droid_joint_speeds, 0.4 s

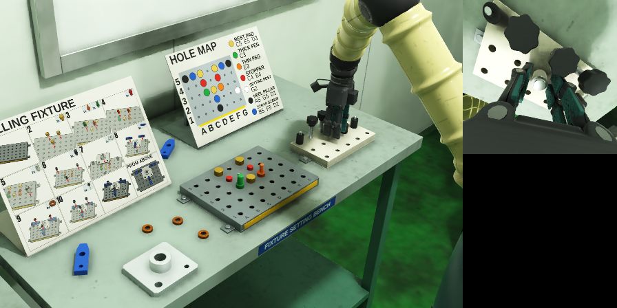R joints 142 6 -55 107 36 -51 -66, 531 -677 58, 0 0 -100, -15 -99 0, 37. Torso joints 480. Camera 290 883 913, 29 -80 -53, -93 -36 3

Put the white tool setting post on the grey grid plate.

[0.01, 0.01, 0.01, 0.01, 0.01, 0.02, -0.01, 1.00, -0.001]
